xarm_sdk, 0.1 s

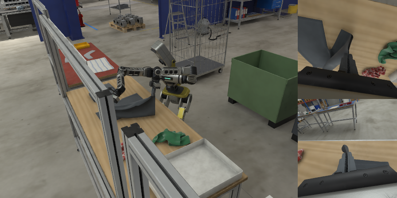R 698 -313 934, 86 -25 -45, -27 -96 1, 5. L 489 33 1011, 20 -16 -97, 61 79 0, 4. Base. Camera 1988 826 1977, -75 -42 -51, -45 89 -6
right.set_servo_cartesian([698.3, -312.5, 933.8, 179.2, -63.3, -15.2])
right.set_gripper_position(36)
left.set_servo_cartesian([488.6, 32.8, 1011.3, -179.8, 14.7, 142.4])
left.set_gripper_position(27)
base.move(0.0, 0.0, 0.0)

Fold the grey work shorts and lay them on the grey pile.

right.set_servo_cartesian([710.1, -283.0, 933.7, 178.7, -63.7, -12.3])
right.set_gripper_position(0)
left.set_servo_cartesian([486.7, 53.1, 1011.3, -179.8, 14.7, 144.9])
left.set_gripper_position(47)
base.move(0.0, 0.0, -2.0)
